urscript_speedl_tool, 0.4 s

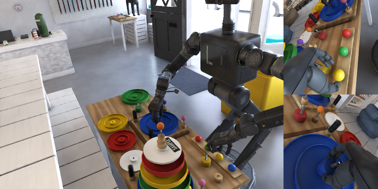R 22 783 1106, 0 100 -1, -57 -1 -82, 35, tips 15 21 124, 25 71 126, 7 72 125, -10 43 56, -22 42 51. L 300 783 794, 0 100 0, 90 0 -44, 47, tips 15 -16 124, 24 -77 126, 6 -78 125, -10 -40 66, -22 -39 60. Base. Camera 845, -5 48 88, 99 10 0

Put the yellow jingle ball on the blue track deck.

speedl(in_tool([0.000, 0.002, -0.002, 0.02, -0.02, -0.01]), a=5) # right
rq_move(201) # right
set_thumb([-0.012, -0.066, 0.028]) # right
set_index([0.006, 0.035, 0.011]) # right
set_middle([0.002, 0.034, 0.015]) # right
set_ring([0.000, 0.000, 0.000]) # right
set_little([0.000, 0.000, 0.000]) # right
speedl(in_tool([0.001, 0.001, 0.004, 0.00, 0.00, 0.00]), a=5) # left
rq_move(130) # left
set_thumb([0.000, 0.000, 0.000]) # left
set_index([0.000, 0.000, 0.000]) # left
set_middle([0.000, 0.000, 0.000]) # left
set_ring([0.000, 0.000, 0.000]) # left
set_little([0.000, 0.000, 0.000]) # left
set_base([0.000, 0.000, 0.000])
